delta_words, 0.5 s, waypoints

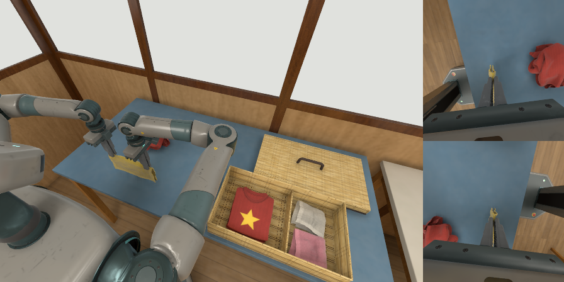R -293 723 529, 0 100 0, -38 0 -93, 5. L -480 724 605, 0 100 0, 38 0 93, 5. Base. Camera 1658, 1 72 69, 100 -1 0

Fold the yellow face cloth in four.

R right 72 near 29 cw 1 close 5 L right 71 near 28 tipaway 0 close 5 B500500500
